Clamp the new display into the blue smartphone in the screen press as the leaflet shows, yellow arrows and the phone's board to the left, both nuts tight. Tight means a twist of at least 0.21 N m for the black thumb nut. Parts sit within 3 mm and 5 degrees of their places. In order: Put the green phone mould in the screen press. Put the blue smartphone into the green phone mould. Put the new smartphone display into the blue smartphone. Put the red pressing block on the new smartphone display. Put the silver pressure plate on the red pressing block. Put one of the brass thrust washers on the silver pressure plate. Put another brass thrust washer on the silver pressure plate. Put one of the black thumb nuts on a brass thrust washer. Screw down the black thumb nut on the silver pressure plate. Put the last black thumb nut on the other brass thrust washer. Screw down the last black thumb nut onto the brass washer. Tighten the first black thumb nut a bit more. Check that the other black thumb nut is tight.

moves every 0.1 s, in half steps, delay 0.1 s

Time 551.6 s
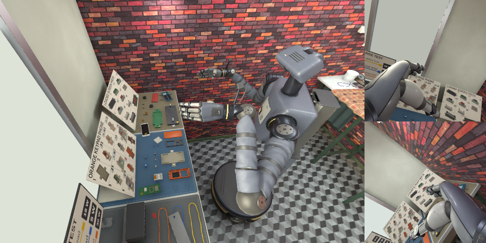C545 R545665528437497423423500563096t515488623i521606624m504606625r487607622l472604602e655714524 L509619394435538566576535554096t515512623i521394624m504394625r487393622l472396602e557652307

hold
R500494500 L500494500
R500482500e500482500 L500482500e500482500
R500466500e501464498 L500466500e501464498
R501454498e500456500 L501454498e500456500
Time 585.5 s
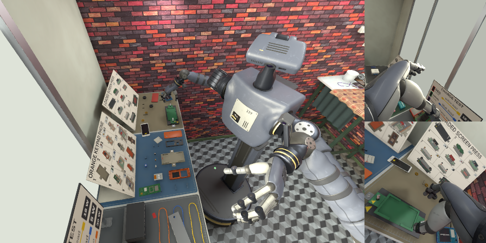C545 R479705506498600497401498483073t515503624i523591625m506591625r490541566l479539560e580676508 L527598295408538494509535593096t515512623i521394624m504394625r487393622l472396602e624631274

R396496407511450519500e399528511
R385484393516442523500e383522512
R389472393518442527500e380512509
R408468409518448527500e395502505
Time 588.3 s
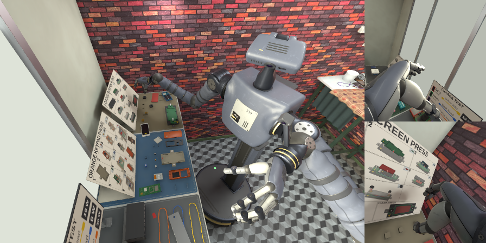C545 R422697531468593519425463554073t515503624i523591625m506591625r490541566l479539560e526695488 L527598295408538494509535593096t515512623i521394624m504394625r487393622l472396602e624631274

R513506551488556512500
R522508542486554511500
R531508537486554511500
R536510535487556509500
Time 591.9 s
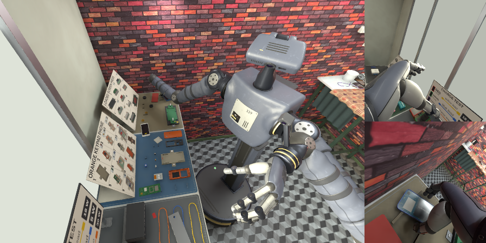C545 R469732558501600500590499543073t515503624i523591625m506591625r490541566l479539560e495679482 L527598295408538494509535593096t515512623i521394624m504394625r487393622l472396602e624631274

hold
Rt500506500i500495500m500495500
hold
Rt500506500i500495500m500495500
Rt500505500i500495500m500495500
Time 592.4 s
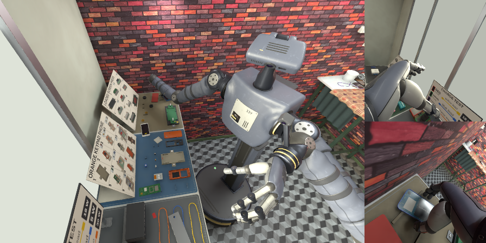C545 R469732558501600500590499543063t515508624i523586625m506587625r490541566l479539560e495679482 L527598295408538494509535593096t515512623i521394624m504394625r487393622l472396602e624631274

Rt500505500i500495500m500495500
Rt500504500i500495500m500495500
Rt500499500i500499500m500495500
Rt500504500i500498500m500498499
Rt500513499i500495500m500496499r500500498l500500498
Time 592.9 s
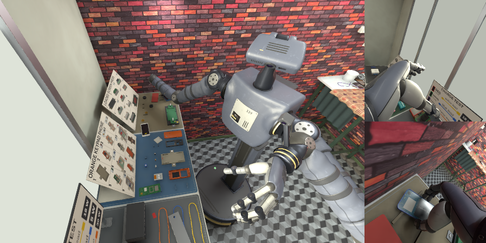C545 R469732558501600500590499543056t515511624i523582626m506581626r490541566l479539560e495679482 L527598295408538494509535593096t515512623i521394624m504394625r487393622l472396602e624631274

Rt501517498i500493499m500494498r500500497
Rt500509500i500497500m500497500l500500497
Rt500504500m500499500r500500497
Rt500505500i500496500m500496500l500501498
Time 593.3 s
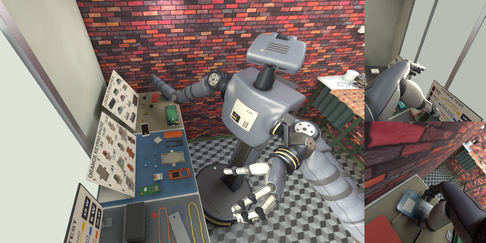C545 R469731558500600501590499543047t515518624i524580625m506579625r490541563l479539557e495679482 L527598295408538494509535593096t515512623i521394624m504394625r487393622l472396602e624631274

Rt500507499i500495499m500495499r500501498
R500504500t500508499i500495499m500495499l500501499
Rt500509498i499495499m500495499r500501498l501500499
R500502500t501510499i499496500l501500499
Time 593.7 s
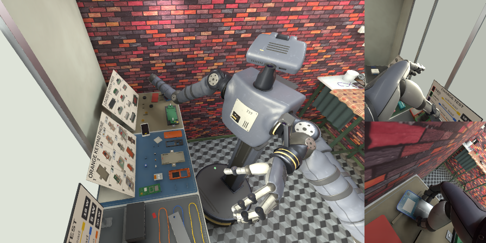C545 R469731558500600500590500543043t515518624i524576625m506577625r490541561l478540555e495679482 L527598295408538494509535593096t515512623i521394624m504394625r487393622l472396602e624631274

Rt501511498m500495499l500500499
R500498500t501512498i500497500m500494499r500500498l500500499
R501496498t501513498i500496500l500501498
R500484500t501514497i500495499m500493498r500501498
R500466500
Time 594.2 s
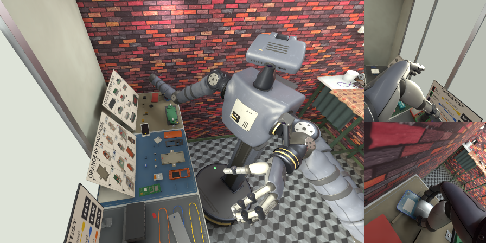C545 R469731558501600500590499543042t515519624i523575625m506578625r490542558l478541553e495679482 L527598295408538494509535593096t515512623i521394624m504394625r487393622l472396602e624631274

R500444500t501516497i499494499m500491498l500500499
R500428500500498500500
R494430499504486502500r500501499
R485448499506468505500
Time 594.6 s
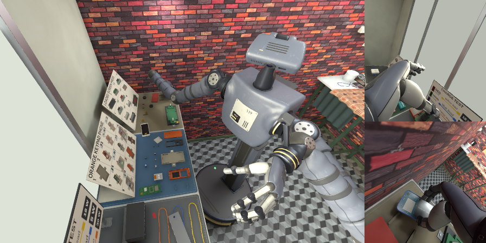C545 R469720558500600500590499544042t514520624i523575625m507578625r490543557l478541552e494678481 L527598295408538494509535593096t515512623i521394624m504394625r487393622l472396602e624631274

R479468499510456507500
R476478499511452505500
R477482498512452503500
R479484497513454504500
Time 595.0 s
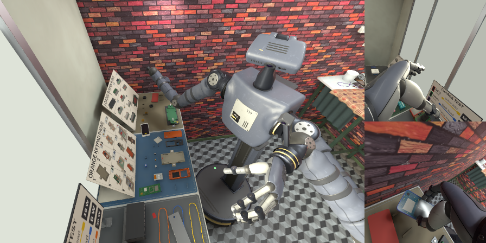C545 R465711558495600506573499568042t514520624i523575625m507578625r490543557l478541552e497684475 L527598295408538494509535593096t515512623i521394624m504394625r487393622l472396602e624631274

R482486496514454502500
R483486494513454502500
R485486490511454501500
R486488489512452499500
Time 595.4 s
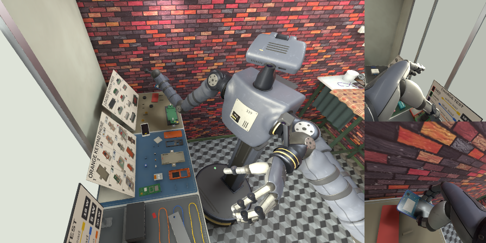C545 R460708557490599513544492589042t514520624i523575625m507578625r490543557l478541552e504691471 L527598295408538494509535593096t515512623i521394624m504394625r487393622l472396602e624631274

R489490486512452499500
R493494483509452495500e549528499
R497496479507454495500e551524505
R498496477505454494500
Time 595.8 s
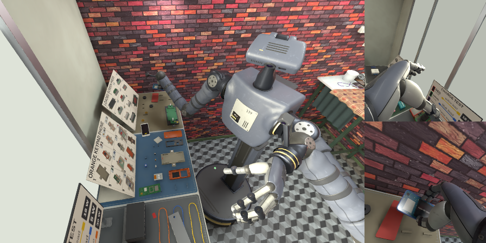C545 R457706553486598517504484599042t514520624i523575625m507578625r490543557l478541552e516699470 L527598295408538494509535593096t515512623i521394624m504394625r487393622l472396602e624631274

R501496474505452494500
R503498470505452494500
R508502466506452492500
R512502461506452492500
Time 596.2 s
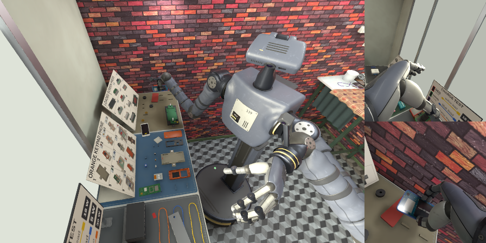C545 R457705547486598516468480592042t514520624i523575625m507578625r490543557l478541552e527702471 L527598295408538494509535593096t515512623i521394624m504394625r487393622l472396602e624631274

R516502457503452493500
R517502455503454493500
R521506452503454493500
R524510450501452489500
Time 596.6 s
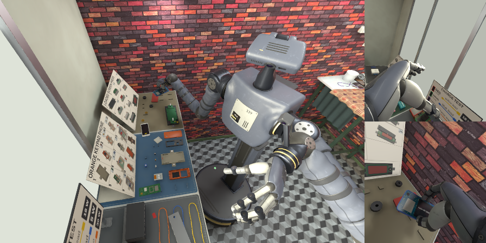C545 R460706539486598515439479577042t514520624i523575625m507578625r490543557l478541552e538704472 L527598295408538494509535593096t515512623i521394624m504394625r487393622l472396602e624631274

R526510446499452488500
R530512443496452489500
R531514441494454488500
R531514440494454488500
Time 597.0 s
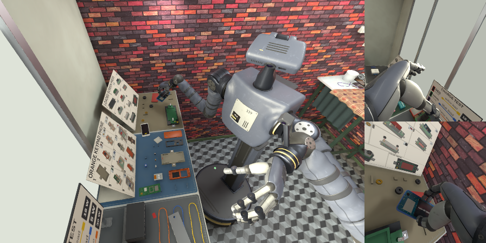C545 R467708525490599510412486545042t514520624i523575625m507578625r490543557l478541552e554704476 L527598295408538494509535593096t515512623i521394624m504394625r487393622l472396602e624631274

R535514437494452488500
R538516434494452488500
R538516434494454490500
R535516437494456490500
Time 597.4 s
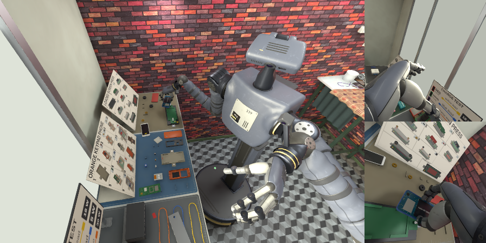C545 R475712511495600505401495511042t514520624i523575625m507578625r490543557l478541552e566701478 L527598295408538494509535593096t515512623i521394624m504394625r487393622l472396602e624631274

R530524448494462490500
R521538461495474493500
R512544479495486497500
R506538492496494498500
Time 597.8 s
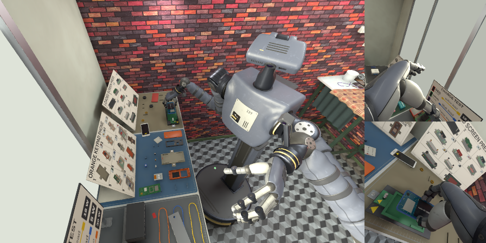C545 R481717501500600501401500487042t514520624i523575625m507578625r490543557l478541552e571700478 L527598295408538494509535593096t515512623i521394624m504394625r487393622l472396602e624631274

R501526498
R500512500500500500500
hold
hold
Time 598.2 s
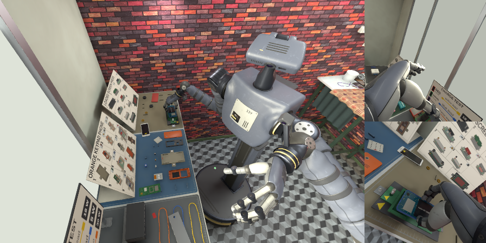C545 R482723500500600500401500484042t514520624i523575625m507578625r490543557l478541552e573700476 L527598295408538494509535593096t515512623i521394624m504394625r487393622l472396602e624631274

hold
R500500500
R501502498499502502500
R501504498498504504500
R500502500500504504500
R500504500
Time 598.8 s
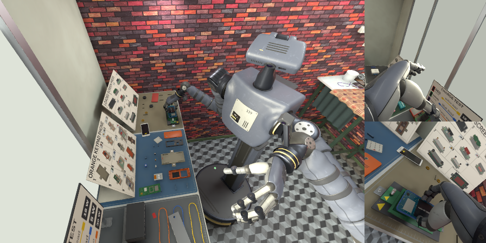C545 R482723499499600499401499486042t514520624i523575625m507578625r490543557l478541552e574700475 L527598295408538494509535593096t515512623i521394624m504394625r487393622l472396602e624631274

R501504498499502502500
R501508498499502502500
R502510501
R502510501500502500500
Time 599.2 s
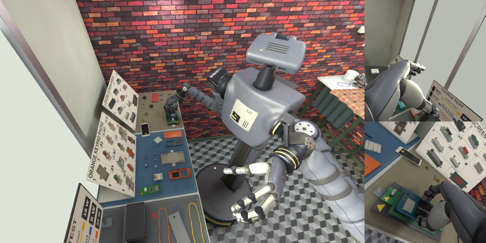C545 R482725499497600499401497488042t514520624i523575625m507578625r490543557l478541552e575701473 L527598295408538494509535593096t515512623i521394624m504394625r487393622l472396602e624631274

R500510500
R500510500
R500512500
R500510500
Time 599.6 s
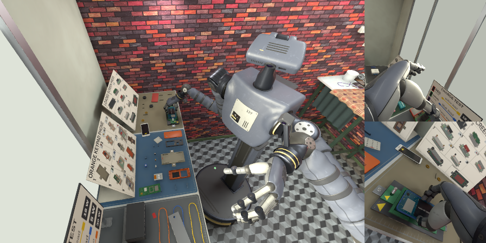C545 R482727499497600499401497489042t514520624i523575625m507578625r490543557l478541552e575701472 L527598295408538494509535593096t515512623i521394624m504394625r487393622l472396602e624631274

R500506500
R500506500
hold
hold
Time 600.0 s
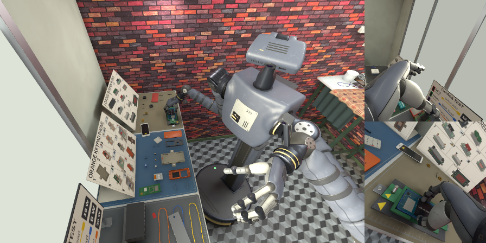C545 R482729499497600499401497489038t514521624i522569624m507580626r490543557l478541552e575701471 L527598295408538494509535593096t515512623i521394624m504394625r487393622l472396602e624631274

R500500500t502513497
Rt501505499i501504500m499494498r499499502l500500501
R500498500t501496500i501509501m500498499r500498506l500499503
Rt500492500i501510501m500501499r500497508l501498507
Rt500492501
hold
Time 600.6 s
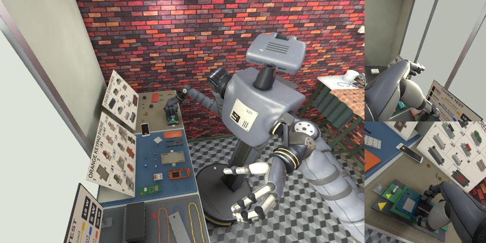C545 R482729499497600499401497489045t515518624i524578625m507579625r490541562l478540555e575701471 L527598295408538494509535593096t515512623i521394624m504394625r487393622l472396602e624631274

Rt500496500i500503500m500503500r500500502l500500502
R500490500t500492499i500509500m500508500
R500478500t500493500
R500460500e490500511
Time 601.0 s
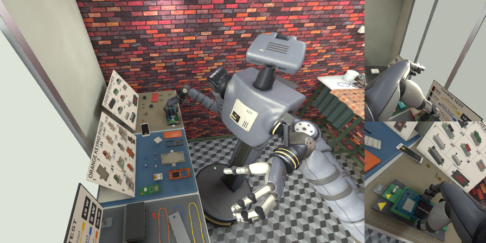C545 R482727499497600499401497489062t515508624i524586625m507586625r490540566l478539560e575701472 L527598295408538494509535593096t515512623i521394624m504394625r487393622l472396602e624631274

R497446496502500501500
R485442484506498510500
R472444471512498517500
R460458454514496522500
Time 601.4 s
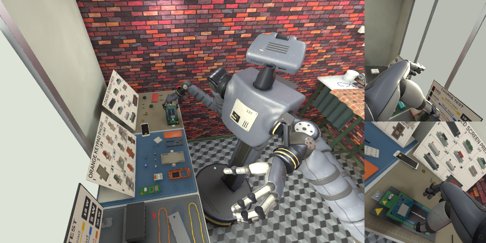C545 R480716497492600503401492488068t515505625i524589625m507588625r490540566l478539560e573701473 L527598295408538494509535593096t515512623i521394624m504394625r487393622l472396602e624631274

R447472443513494524500
R439482437508494520500e467520458
R433486437504494515500e461514479
R431494436499494511500e467502522
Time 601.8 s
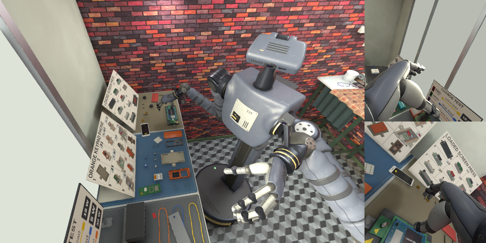C545 R469710486478597510404479483068t515505625i524589625m507588625r490540566l478539560e569704466 L527598295408538494509535593096t515512623i521394624m504394625r487393622l472396602e624631274

R431500436496492505500e468494553
R433510437494492504500e461490561
R435516437494494504500e459488558
R442518445496494505500e461492539
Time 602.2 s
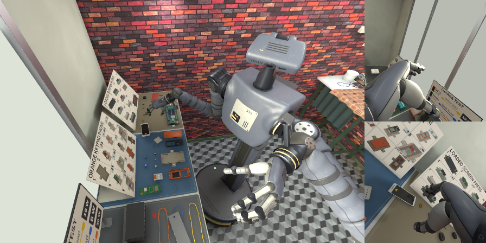C545 R452710470472596506406474478068t515505625i524589625m507588625r490540566l478539560e558703478 L527598295408538494509535593096t515512623i521394624m504394625r487393622l472396602e624631274

R453516455497494505500e467500508
R467514466
R479508479498498504500
R491504491
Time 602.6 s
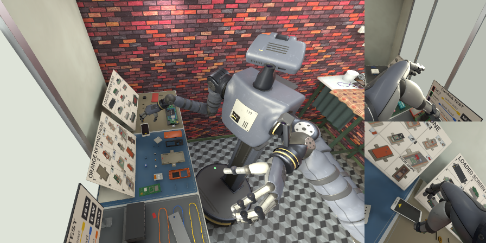C545 R443713461470595504407472476068t515505625i524589625m507588625r490540566l478539560e552703478 L527598295408538494509535593096t515512623i521394624m504394625r487393622l472396602e624631274

R499502497
hold
hold
R493508501501500494500
